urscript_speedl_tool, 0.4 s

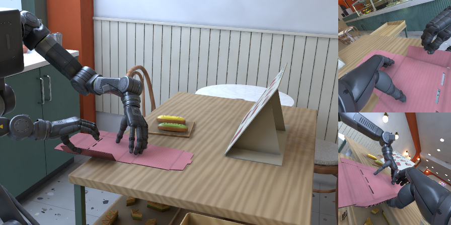R -250 528 1239, 57 77 29, 68 -64 35, 54, tips 13 10 124, 21 79 125, 4 79 125, -12 80 122, -28 82 110. L -131 565 1311, -25 94 -23, -54 7 84, 96, tips 14 14 122, 21 -104 125, 4 -107 125, -13 -107 121, -28 -104 102. Base. Camera 1443, 1 32 95, 100 -4 0

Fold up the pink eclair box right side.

speedl(in_tool([0.043, 0.046, 0.028, 0.01, -0.47, 0.56]), a=5) # right
rq_move(140) # right
set_thumb([0.002, 0.007, 0.000]) # right
set_index([0.000, 0.000, 0.000]) # right
set_middle([0.000, 0.000, 0.000]) # right
set_ring([0.000, 0.000, 0.000]) # right
set_little([0.000, 0.000, 0.000]) # right
speedl(in_tool([0.000, 0.001, -0.001, 0.00, 0.00, 0.00]), a=5) # left
rq_move(18) # left
set_thumb([0.003, -0.002, 0.000]) # left
set_index([0.000, 0.000, 0.000]) # left
set_middle([0.000, 0.000, 0.000]) # left
set_ring([0.001, 0.003, 0.001]) # left
set_little([0.000, 0.000, 0.000]) # left
set_base([0.000, 0.000, 0.000])
